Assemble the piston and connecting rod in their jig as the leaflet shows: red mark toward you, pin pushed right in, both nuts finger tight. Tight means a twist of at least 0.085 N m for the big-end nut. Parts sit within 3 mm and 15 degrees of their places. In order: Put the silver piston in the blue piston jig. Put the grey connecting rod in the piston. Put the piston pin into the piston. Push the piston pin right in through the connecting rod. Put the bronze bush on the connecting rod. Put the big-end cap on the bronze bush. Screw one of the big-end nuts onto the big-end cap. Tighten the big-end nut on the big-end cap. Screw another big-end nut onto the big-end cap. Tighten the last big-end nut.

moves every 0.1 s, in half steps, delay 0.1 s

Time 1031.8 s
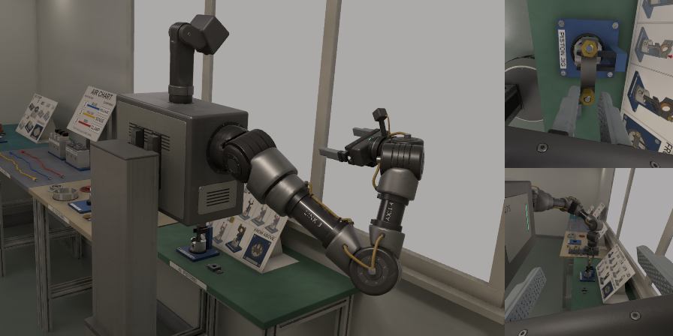C515 R559573604443507582576467556110e572623523 L465687760500600500576500565023e411591762

L502500499500380500500e502506499
L500500500500382500500
L500500500500382500500
L500500500500380500500
L500500500500386500500
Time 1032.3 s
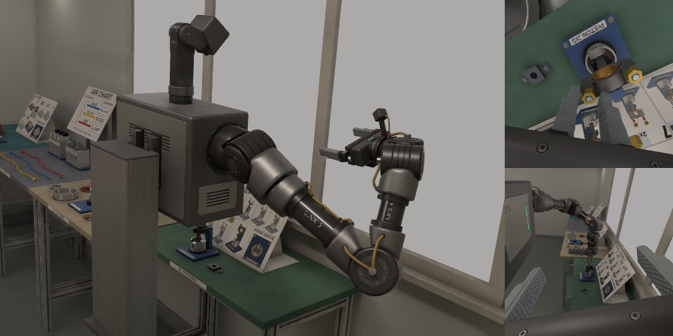C515 R559573604443507582576467556110e572623523 L465687760500600500481500598023e410594762

L500500500500404500500
L499500498500428500500e500500500
L500500500500460500500
L500498500
hold
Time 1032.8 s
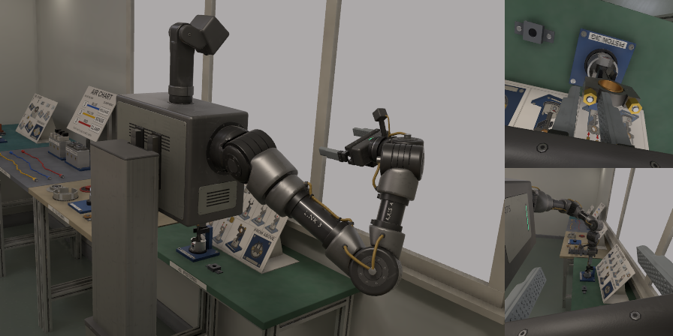C515 R559573604443507582576467556110e572623523 L465687760500600501433500575023e410594762

L499500498500500500477
L500500500
hold
hold
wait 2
L500500500500544500504
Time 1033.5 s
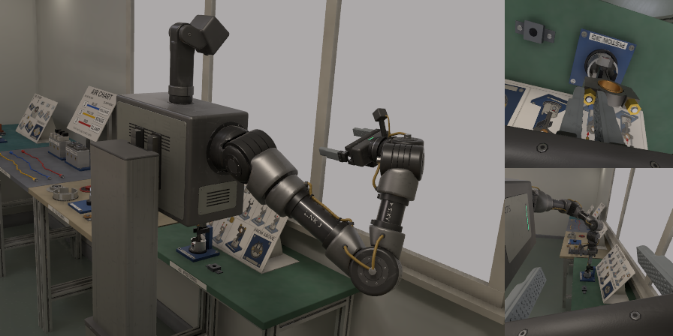C515 R559573604443507582576467556110e572623523 L465687760500600500433500575013e410594762

L500500500500588500500
L500500500500610500500
L500500500500612500500
L500500500500612500500e507490502
L500500500500612500500
